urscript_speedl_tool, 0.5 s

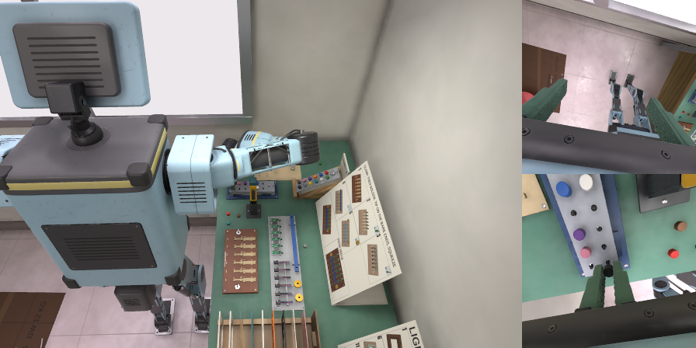R -114 1086 833, 0 100 1, 2 1 -100, 13. L -694 672 970, 0 100 0, 100 0 3, 110. Base. Camera 1146, 0 77 64, 100 0 0

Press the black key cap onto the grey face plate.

speedl(in_tool([0.000, 0.001, 0.032, 0.00, 0.00, 0.00]), a=5) # right
rq_move(255) # right
speedl(in_tool([0.000, 0.000, 0.000, 0.00, 0.00, 0.00]), a=5) # left
rq_move(0) # left
set_base([0.000, 0.000, 0.000])
